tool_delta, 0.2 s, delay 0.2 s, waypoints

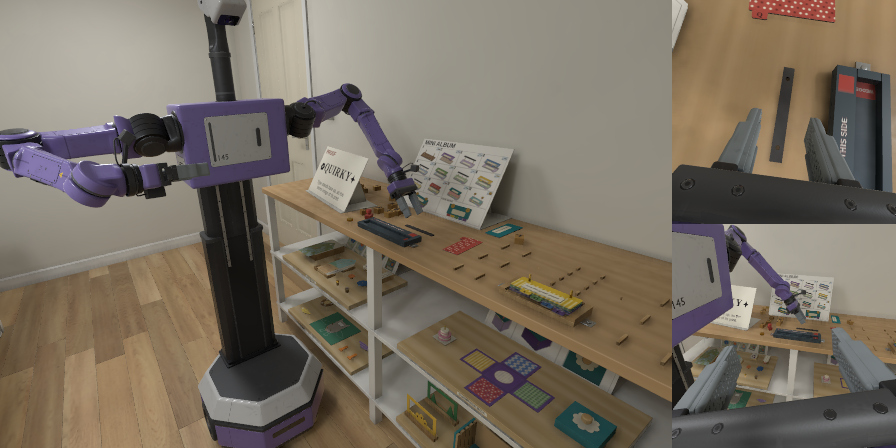R -342 178 862, 72 7 69, 68 -23 -69, 94. L 258 444 1268, 34 79 -52, -84 0 -55, 46. Base. Camera 505, -2 35 94, 100 5 0

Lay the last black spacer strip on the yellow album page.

R500500500 L506500538500501499480 B500500500
